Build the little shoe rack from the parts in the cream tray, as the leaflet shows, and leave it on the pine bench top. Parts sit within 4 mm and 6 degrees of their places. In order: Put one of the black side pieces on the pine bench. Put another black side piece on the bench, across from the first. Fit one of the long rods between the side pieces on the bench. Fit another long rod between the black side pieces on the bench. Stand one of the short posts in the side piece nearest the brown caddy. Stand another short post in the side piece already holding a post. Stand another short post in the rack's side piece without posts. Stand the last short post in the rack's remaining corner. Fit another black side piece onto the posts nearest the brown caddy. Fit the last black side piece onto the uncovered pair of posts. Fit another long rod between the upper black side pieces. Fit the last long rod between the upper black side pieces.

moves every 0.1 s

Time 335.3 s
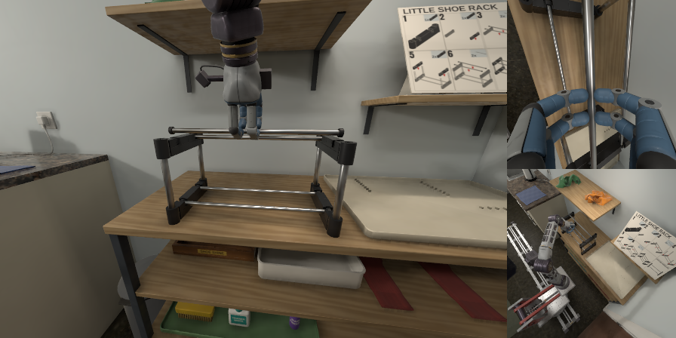C518 R498512349507587550513450586007t518489630i518511630m482511630r482489630e546481244 E507518

R502496503500496500500
hold
hold
hold
hold
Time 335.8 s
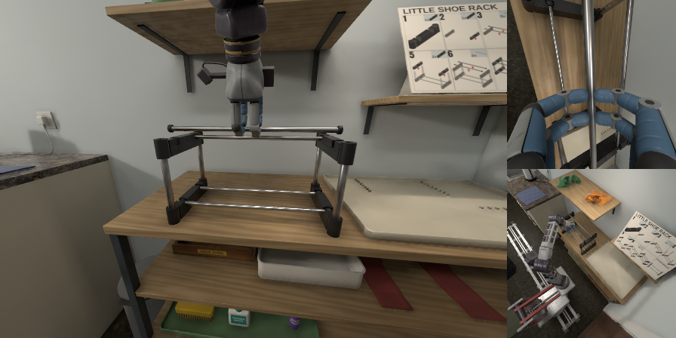C518 R498511350505587550510450586007t518489630i518511630m482511630r482489630e546481244 E507518

R501502500
R501504499
R501504499
R500504499
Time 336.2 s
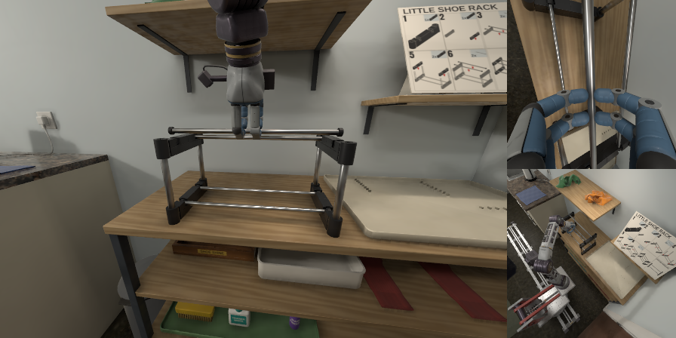C518 R499513350505587550510450586007t518489630i518511630m482511630r482489630e546481243 E507518

R501504499
R501504499
R501505499
R500506500
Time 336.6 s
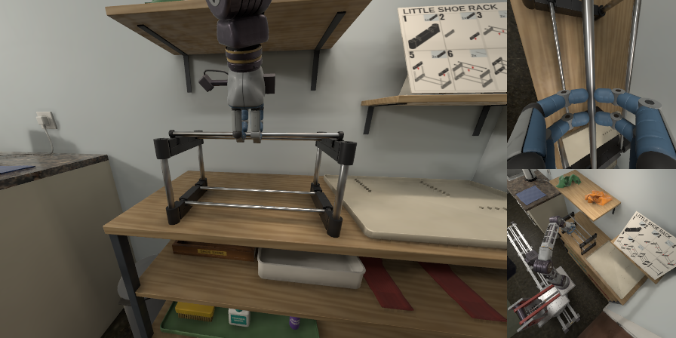C518 R499515349505587550510450586007t518489630i518511630m482511630r482489630e547480243 E507518

R500506500
R500506500
R500506500
R500506500
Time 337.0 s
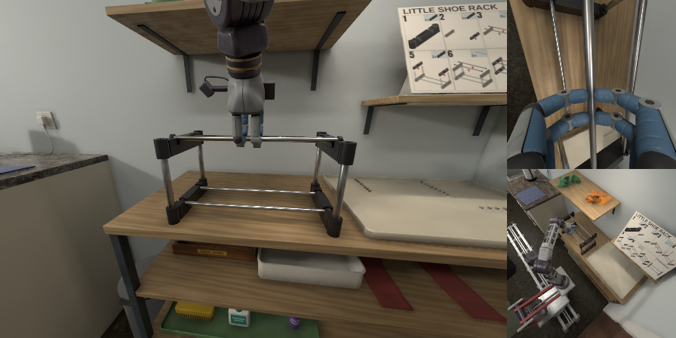C518 R499517349505587550510450586007t518489630i518511630m482511630r482489630e547480242 E507518

R500506500
R500506500
R500506500t500506496i500489493m500491495r500508496
R500506500
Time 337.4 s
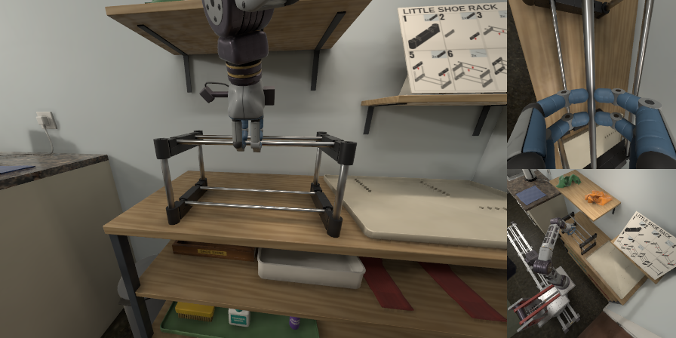C518 R499520349505586550510450586007t518489630i518511630m482512630r482489630e547480242 E507518

R500506499
R500500500
hold
hold
